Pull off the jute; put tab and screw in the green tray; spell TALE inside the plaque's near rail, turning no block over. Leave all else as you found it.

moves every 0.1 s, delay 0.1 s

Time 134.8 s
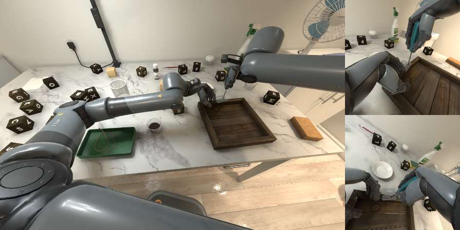C550 R564580364501600500505500600001t525537622i525562626m506545618r486543556e615525265 L546597354567568470457503410034t517478624i526428625m506428624r485427621e419578316 E513550

R504508502498448501500
R504507503498449501500
R503507503499448501500
R502507504499447501500
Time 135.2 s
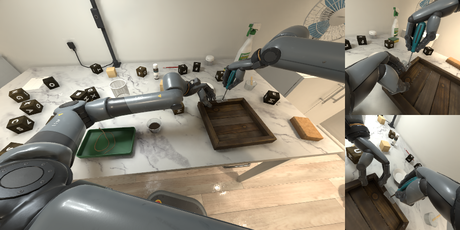C550 R565580364502600500434501575001t525537622i525562626m506545618r486543556e617529265 L546597354567568470457503410034t517478624i526428625m506428624r485427621e419578316 E513550

R502507504499447501500
R501507504498447501500 Lr500496501
R500507505498447501500
R499506505499450501500
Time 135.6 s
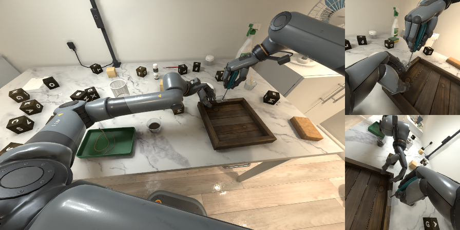C550 R566580365501600500400501507001t525536622i525562626m506545618r486543556e607538281 L546597354567569470457503410034t517478624i526428625m506428624r485428621e419578316 E513550

R499506503499458501500 Lr500496502
R499506503499470500500
R499506502499484500500
R499506502499494500500
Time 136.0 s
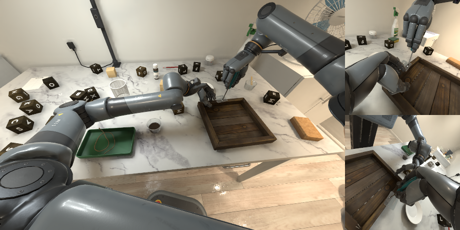C550 R566580365501600500407501463001t525536622i525562625m506545618r486543556e595540292 L546597354567568470457503410034t517478624i526428625m506428624r485428621e419578316 E513550

hold
hold
R502504502500508501500
R504503503500518502500e519497487
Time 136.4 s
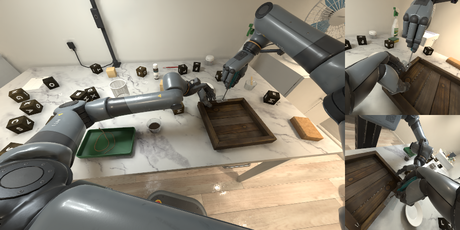C550 R566580365501600500406501466001t525536622i525562626m506545619r486543556e596540291 L547597353567568470457503410034t517478624i526428625m506428624r485428621e419578316 E513550

R504503502500533501500
R502503500500547500500
R501504499500553501500 Lr500495501
R500504499501553501500e531484457
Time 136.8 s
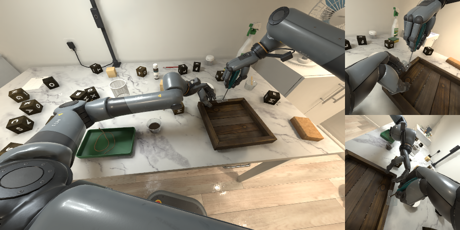C550 R566580365501600500404501528001t524536622i525562626m506546619r486543556e611537277 L546597354567569470457503410034t517478624i526428625m506428624r485428621e419578316 E513550

R500504499500551500500e521479462
R499504500500547501500e512477469
R499504501501545501500
R499504500500544500500
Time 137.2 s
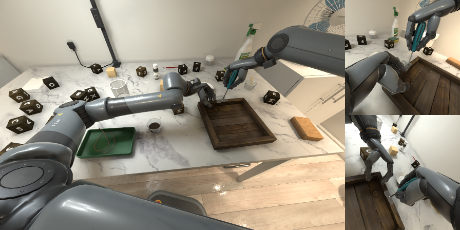C550 R566579364500600499446500584002t524536622i525562626m506546619r486543556e617528263 L546597354567568470457503410034t517478624i526428625m506428624r485428621e419578316 E513550

R498504500500545500500
R498504501500546499500
R498504502500549499500
R498504503500552499500e484493523
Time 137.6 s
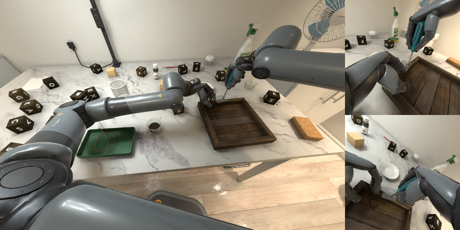C550 R565579364499600499512501599002t524536622i525562626m506546619r486543556e615525265 L546597354567569470457503410034t517478624i526428625m506428624r485428621e419578316 E513550

R498504503500553499500e476490530
R499503503500554498500
R499503503500555498500e464494538
R499503504500555498500e459494537
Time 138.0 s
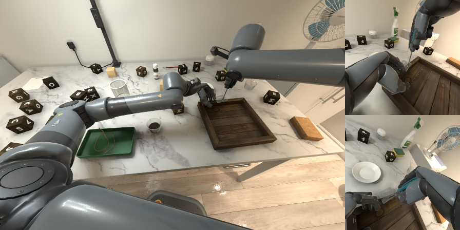C550 R564579364498600500580501560001t524536622i525562626m506546619r486543556e603521278 L546597353567568470457503410034t517478624i526428625m506428624r485428621e419578316 E513550

R500502504500554498500e458497534
R500502503500545498500e464500526 Lr500496502
R501502503499533499500e470496517
R501502502499518499500
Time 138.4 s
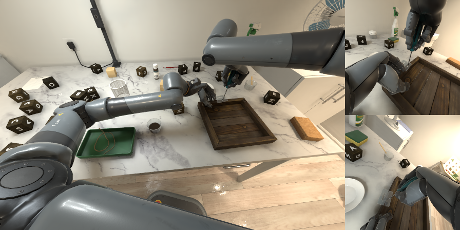C550 R564580364499600500600501498001t524536622i525562626m506546619r486543556e588520289 L547597353567568470457503410034t517478624i526428625m506428624r485428621e419578315 E513550

R501502502500506499500
Rt497513496i499484495
Rt497514495i498484494
R501502501500499499500t497515495i498483494
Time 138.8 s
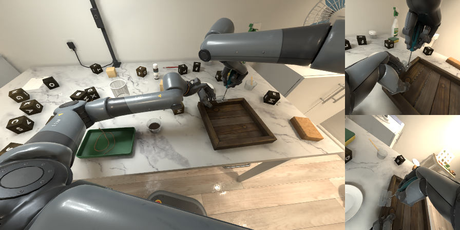C550 R564580365499600500600501492001t524536622i525562626m506546619r486543556e587520290 L546597354567568470457503410034t517478624i526428625m506428624r485428621e419578316 E513550

R499504500500493499500
R498507500499484499500
R499507500499470499500
R501507499499456500500
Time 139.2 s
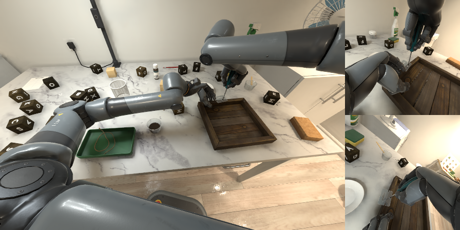C550 R563580364501600501599499517001t524536622i525562626m506545619r486543556e591519287 L547597354567568470457503410034t517478624i526428625m506428624r485428621e419578316 E513550

R502507499498449501500
R502508499498448501500
R502507499499447501500
R502507499499447501500
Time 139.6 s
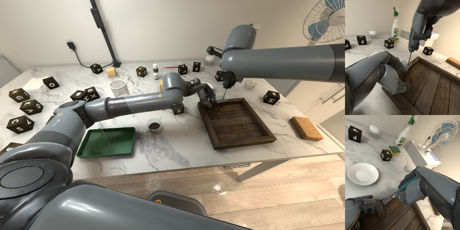C550 R564580364500600500559500581001t525536622i525562626m506545619r486543556e608520273 L547597354567568470457503410034t517478624i526428625m506428624r485427621e419578316 E513550

R503507500498448501500
R503507501498448500500
R503507502499447501500
R504507502499447501500
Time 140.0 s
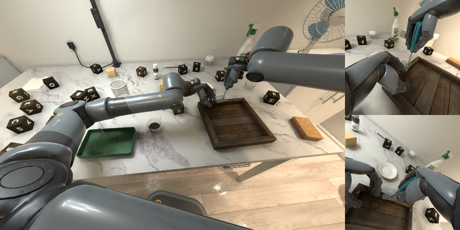C550 R564580363501600500485501599001t525536622i525562626m506545618r486543556e616525263 L546597354567568470457503410034t517478624i526428625m506428624r485427621e419578316 E513550

R504507503499448501500 Lr500496501
R503507503499448501500
R502507504499448501500
R502507504499447501500
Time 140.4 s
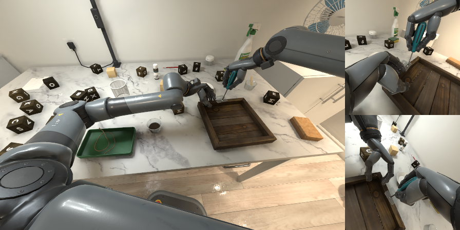C550 R566580364501600500421501561001t525536622i525562626m506545618r486543556e615531268 L546597354567569470457503410034t517478624i526428625m506428624r485427621e419578316 E513550

R501507504499447501500
R500506505499447501500
R499506505499449500500
R499507504499459500500
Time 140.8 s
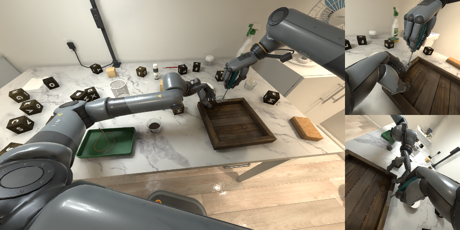C550 R566580365501600501401501488001t525536622i525562626m506545619r486543556e603539285 L546597354567569470457503410034t517478624i526428625m506428624r485428621e419578316 E513550

R499506503499470500500
R499506502499484500500
R499506502499494500500
hold
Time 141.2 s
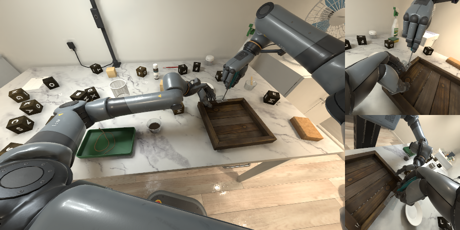C550 R565580365501600500408501461001t525536622i525562626m506545619r486543556e595540292 L546597354567568470457503410034t517478624i526428625m506428624r485427621e419578316 E513550

hold
R502502503500508501500
R504502503500518502500
R504503502500533502500
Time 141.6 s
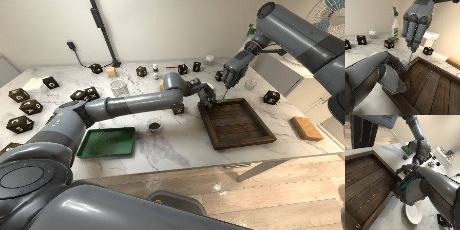C550 R566580365500600500404500474001t524536622i525562626m506546619r486543556e598540289 L547597353567568470457503410034t517478624i526428625m506428624r485428621e419578315 E513550

R502503501500546500500e541494461 Lr500496502
R501503499500553500500
R500504499500554501500
R500504500500551501500e522481461
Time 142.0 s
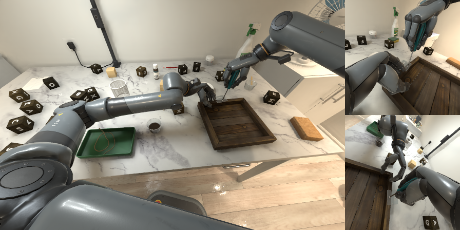C550 R566580365500600499411501546002t524536622i525562626m506546619r486543556e614536272 L546597354567568470457503410034t517478624i526428625m506428624r485428621e419578316 E513550

R499504500500547500500e512475469
R499504500500545500500e506479477
R499504501501544500500
R499504501501545500500
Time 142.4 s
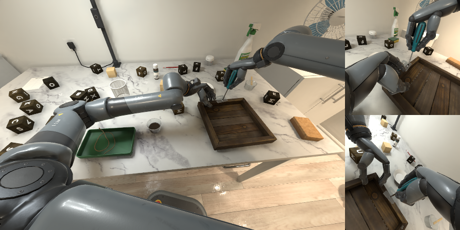C550 R566579364500600499460501592002t524536622i525562626m506546619r486543556e617527262 L546597354567568470457503410034t517478624i526428625m506428624r485428621e419578316 E513550

R498504501500547499500
R498504502500549499500
R498503503500551499500e484492523
R499503503500554499500t498515494
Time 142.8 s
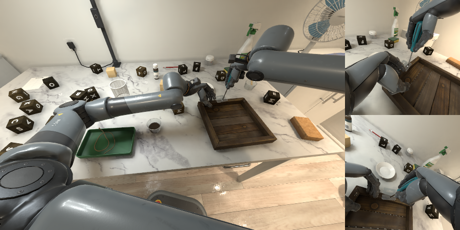C550 R565579364499600499521501598002t524536622i525562626m506546619r486543556e615526265 L546597354567569470457503410034t517478624i526428625m506428624r485428621e419578316 E513550

R500503503500555498500
R499503503500555498500e463491537
R499502504499555498500e457489536
R500502504499554498500e457496534
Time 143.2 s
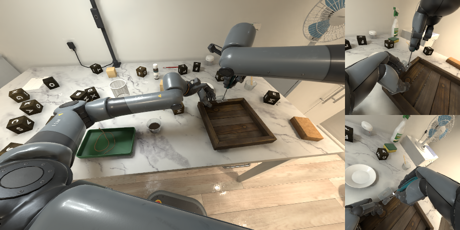C550 R564580364498600500591502542002t524536622i525562626m506546619r486543556e599521282 L546597354567569470457503410034t517478624i526428625m506428624r485428621e419578316 E513550

R500501504500545498500e464501527 Lr500496501
R501501502500532498500e471497517
R501501502499518499500
hold
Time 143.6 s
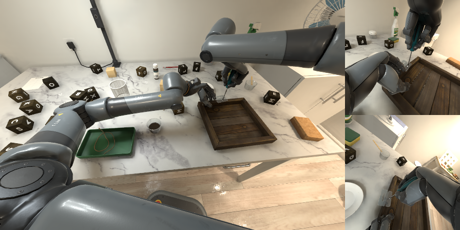C550 R564580365499600500600501493001t524536622i525562626m506546619r486543556e587520290 L547597353567568470457503410034t517478624i526428625m506428624r485428621e419578316 E513550

R501501501500501499500t498513495i498484494 Lr500495501
R501501501t498508497i499486495m500503501
hold
Rt498509497
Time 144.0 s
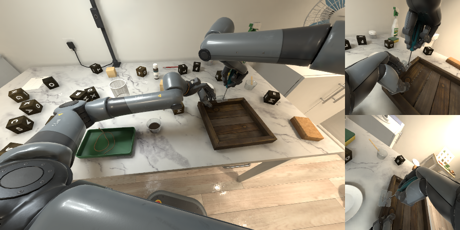C550 R564580365499600500600501492002t524535622i525562626m506546619r486543556e587520290 L547597353567568470457503410034t517478624i526428625m506428624r485428620e419578316 E513550

R499504500499493499500m500503502
R498507499499484499500 Lr500495502
R499508499499469500500t498510497
R500508499499456501500t498514496i499484494m500502501
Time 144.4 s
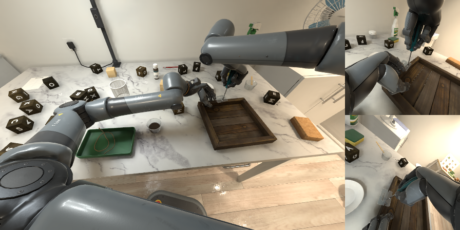C550 R564580364500600500599499517002t525536622i525562626m506545618r486543556e592520287 L547597353567568470457503410034t517478624i526428625m506428624r485427621e419578316 E513550

R501507499499449501500t498516495i498483494m500501501 Lr500496502
R502507499498448501500
R502508499498448501500
R502507500499448501500 Lr500496502
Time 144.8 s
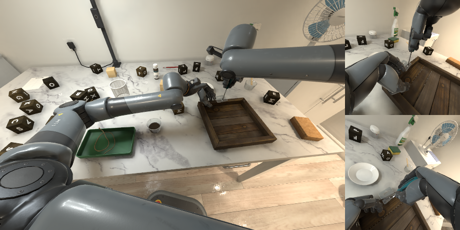C550 R564579364500600500559500580001t525537622i525562626m506545619r486543556e608521274 L546597354567568470457503410034t517478624i526428625m506428624r485427621e419578316 E513550

R503507500499447501500
R504507501498447501500
R504507501498447501500
R504507502499448501500
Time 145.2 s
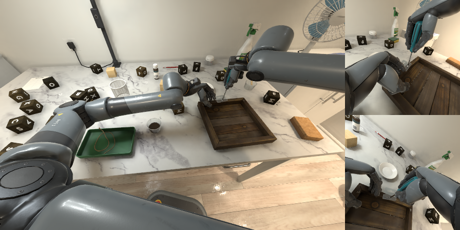C550 R564579363501600499485501599001t525537622i525562626m506545618r486543556e616525263 L546597354567568470457503410034t517478624i526428625m506428624r485427621e419578316 E513550

R504507503499448501500
R504507504499448501500 Lr500497501
R502507504499448502500
R501507504499447501500
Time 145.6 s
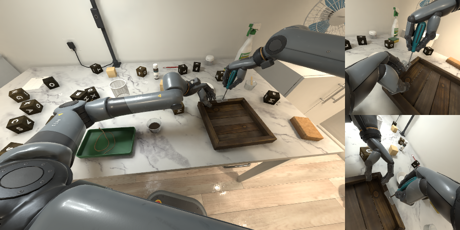C550 R565579364501600500421501561001t525537622i525562626m506545619r486543556e615532268 L546597354567569470457503410034t517478624i526428625m506428624r485427621e419578316 E513550

R501507504499447501500
R500506504499447501500
R500506504499450501500
R499506504499459501500
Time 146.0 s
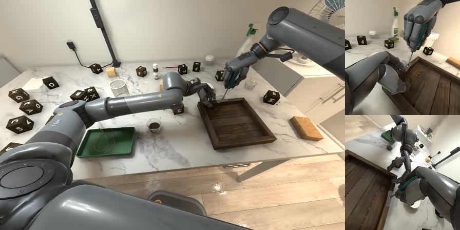C550 R566579364501600500400501497001t525536622i525562626m506545619r486543556e607538281 L546597354567569471457503410034t517478624i526428625m506428624r485428621e419578316 E513550

R498506503499470500500
R499506503499484500500
hold
hold
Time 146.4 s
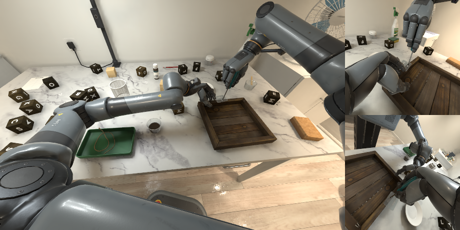C550 R566580365501600500408501462001t525536622i525562626m506545619r486543556e595540292 L546597354567569470457503410034t517478624i526428625m506428624r485428621e419578316 E513550

R501502502500501500500
R502502502500507501500t496515494i498482493
R503502502500517502500
R503502501500533501500t496512496i498483494m500502501 Lr500496501
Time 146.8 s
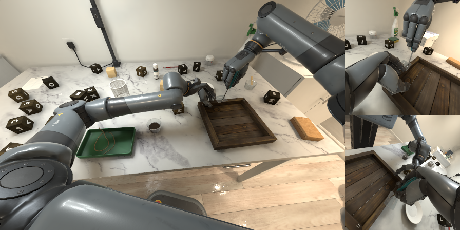C550 R566579365500600500404500474001t525536622i525562626m506546619r486543556e598540289 L547596353567568470457503410034t517478624i526428625m506428624r485428621e419578315 E513550

R502503500500546500500t497515494i498482493m500501500e542494460
R501503499500553500500
R500503499500554501500
R499503500501551501500e523483460 Lr500496502
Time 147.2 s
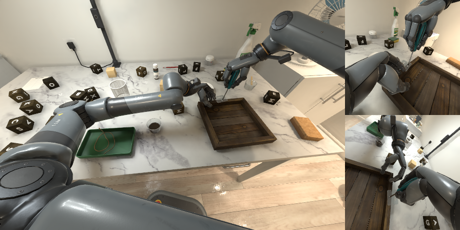C550 R566579364500600499411501546002t524536622i525562626m506546619r486543556e614537272 L546597354567568470457503410034t517478624i526428625m506428624r485428621e419578316 E513550

R499503500501547500500
R499503500500545500500
R499503501500544500500
R499503501501545500500
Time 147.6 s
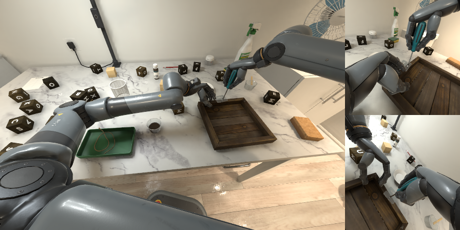C550 R566579364500600499460501592001t524537622i525562626m506546619r486543556e618530263 L546597354567568470457503410034t517478624i526428625m506428624r485428621e419578316 E513550

R499503501501547499500e495492504
R499503502500549499500
R499503503500551499500
R499503503500553499500e477493532
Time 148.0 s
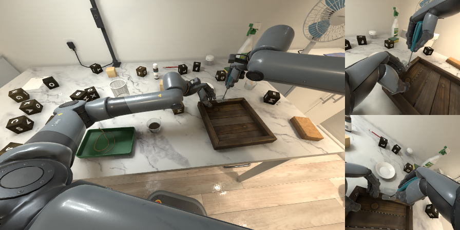C550 R565579364498600500531501595001t524536622i525562626m506546619r486543556e614527268 L546596354567568470457503410034t517478624i526428625m506428624r485428621e419578316 E513550

R499502503500554498500
R499502504499555498500
R500502504499555498500e461498538
R500502504499554498500e458495533
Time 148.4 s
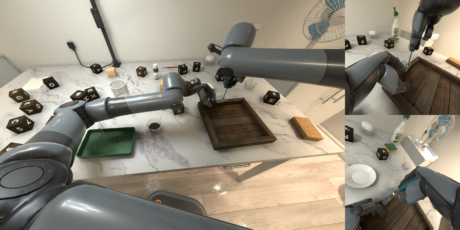C550 R564579364498600500591502542002t524536622i525562626m506546619r486543556e601525283 L546597354567568470457503410034t517478624i526428625m506428624r485428621e419578316 E513550

R500501503500544498500e461489524 Lr500495501
R501501502500533498500e467486515
R501501502499518499500
R501501502499506499500
